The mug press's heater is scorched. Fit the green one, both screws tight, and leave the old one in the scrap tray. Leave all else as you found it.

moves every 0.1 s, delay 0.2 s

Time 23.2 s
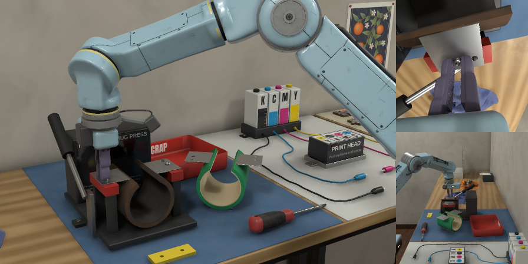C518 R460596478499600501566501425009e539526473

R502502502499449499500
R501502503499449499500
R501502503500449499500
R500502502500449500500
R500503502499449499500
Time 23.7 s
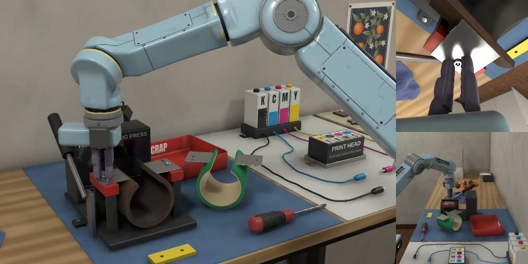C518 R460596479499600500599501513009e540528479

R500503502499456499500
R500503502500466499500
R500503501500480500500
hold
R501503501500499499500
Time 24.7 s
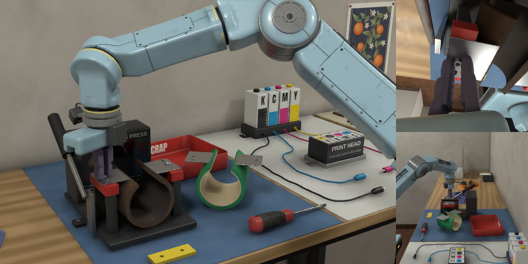C518 R459596480499600500557500582009e540530484

R502496499500524500500
R502498498500537500500
R502499497500546500500
R501500497500550500500
R500500497500550500500
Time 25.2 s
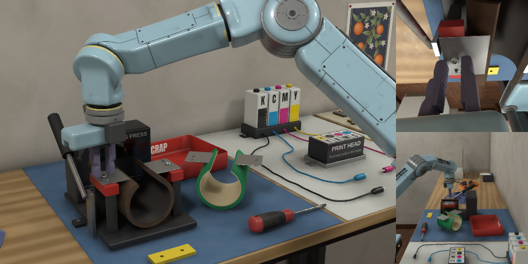C518 R461595480499600500587501549017e541528482

R500500496500551500500
R499500496500551500500
R499500497500551500500
R498500497500552500500
R498500497500551500500
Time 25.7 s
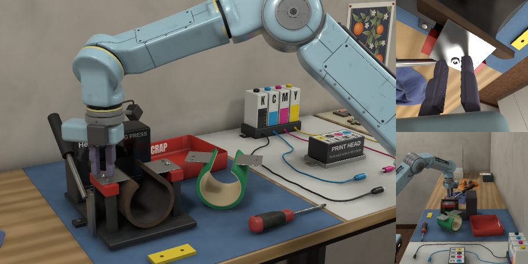C518 R461595478499600500590501456017e540525475

R497500498500552500500
R496500499500554500500
R496500499500554500500
R497500500500554499500
R497500501500555499500
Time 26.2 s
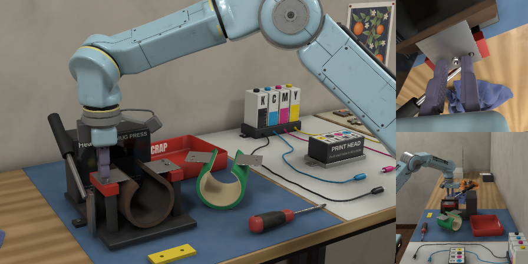C518 R459595477499600500512500401017e538525468

R496501502501554500500
R497500502501554500500
R498500503500554500500
R498500503500555500500
R499500503500556500500
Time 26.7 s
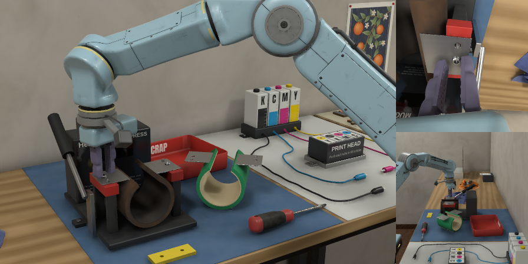C518 R457595478499600501421500439017e535526462

R500500504500557500500
R501500505500557500500
R501501504500557500500
R502500503500556500500
R503500502500557500500
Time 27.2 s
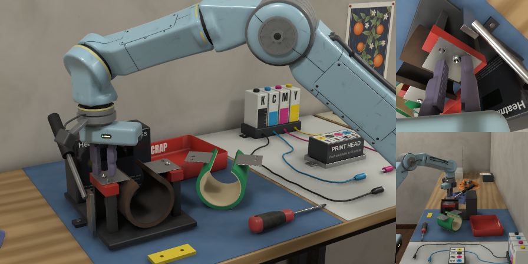C518 R457595480500600500408500540017e533527455

R503500502500557500500
R503501501500557500500
R504500501500556500500
R504500500500557500500
R504502499500556500500
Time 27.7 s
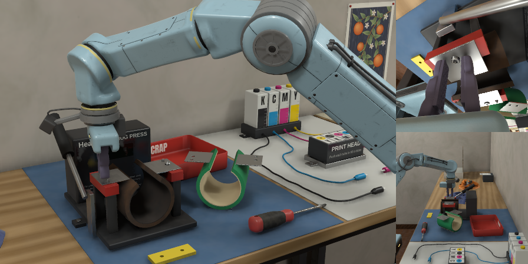C518 R459596481500600500493500600017e531528448

R503504498500548500500
R502503499501537500500e494509481
R500502499501521500500e494510482
R499501497500508500482
R499500499e497505493
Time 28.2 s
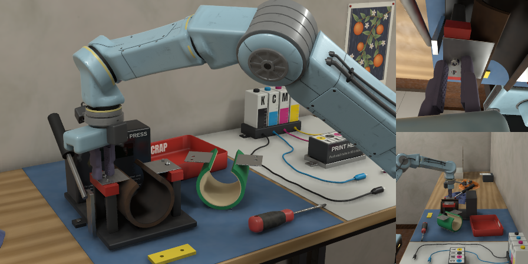C518 R460597481500600500571500570017e529532438

Re497505493
hold
hold
R500501501500491500500e500501499
R500501501500479500500
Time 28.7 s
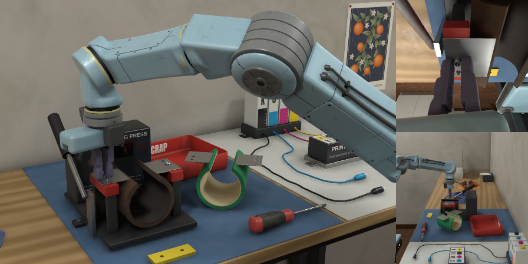C518 R460597480499600499573501568010e528534436

R499501502500464500500
R499501502500451500500
R498501501500445500500
R498501501500444500500
R498501500500442500500
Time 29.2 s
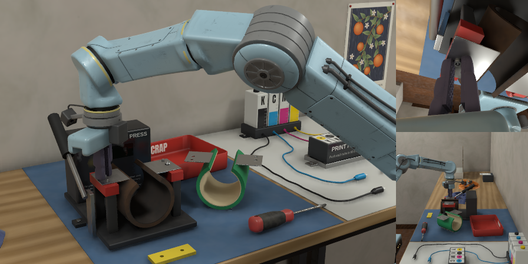C518 R459597480499600500521501598009e529531441

R498501500500442500500
R498501499500443499500
R499501499500443499500
R499501498500444500500
R500501498500443500500
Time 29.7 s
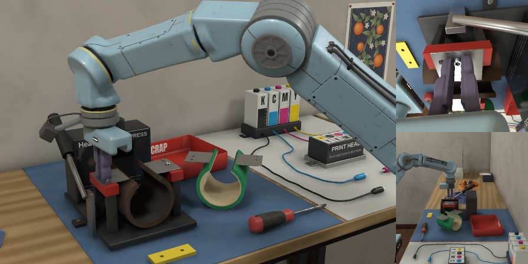C518 R458596480500600500423500564009e532528450

R500501498500443500500
R501501498500444500500
R501501498500443500500
R502501498500444500500
R502501498500445500500
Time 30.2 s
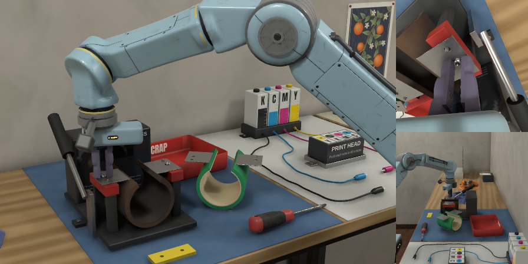C518 R458596479499600500408499462009e534526458

R503502499500445500500
R503502499500446500500
R503502500500446500500
R503502500500446500500
R503502501500446500500
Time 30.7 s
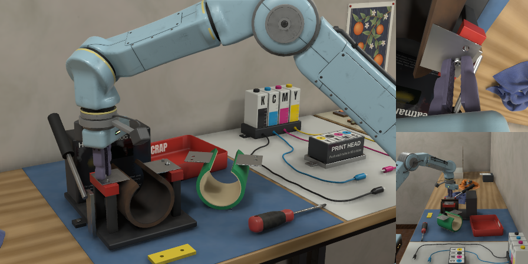C518 R458596478499600500487500401009e537525465

R503502501500447499500
R503502502500446499500
R503502502500446500500e503501510
R502502502500447500500
R502502503500447500500
